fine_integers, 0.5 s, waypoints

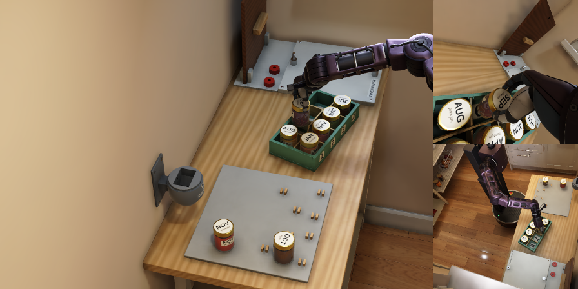R 605 -382 135, 0 0 -100, 64 -76 0, 46, tips 13 10 104, 20 69 105, 5 69 105, -8 36 48, -18 35 43. Base. Camera 37 1151 1417, 37 -66 -66, -89 -45 -4
60467,-38170,13543,-29476,-10776,21,4573,1264,1043,10442,1968,6882,10535,537,6870,10535,-827,3566,4762,-1846,3541,4283,0,0,0

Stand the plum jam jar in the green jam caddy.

60664,-37990,12326,-29535,-10800,-42,3077,1433,2924,10123,1874,5907,10424,532,5999,10374,-836,3494,4819,-1823,3544,4274,-14,-20,1
